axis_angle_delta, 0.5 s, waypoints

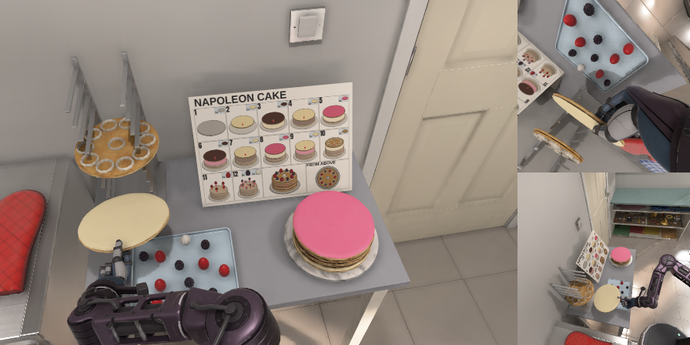R 555 -34 983, 97 21 10, 10 2 -99, 7, tips 12 28 105, 20 47 105, 6 48 105, -8 35 47, -18 34 43. Base. Camera 140 -344 1721, 65 4 -76, 5 -100 -1

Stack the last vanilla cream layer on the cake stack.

position: 1.1 -18.3 -1.2; rotation: -0.01 -0.01 -1.00 20.0; gripper: 0.0; thumb: 0.1 1.1 -0.4; index: -0.1 -0.4 -0.1; middle: 0.0 -0.4 -0.2; ring: 0.0 0.0 0.1; little: 0.0 0.0 0.0
base: 0.0 0.0 0.0
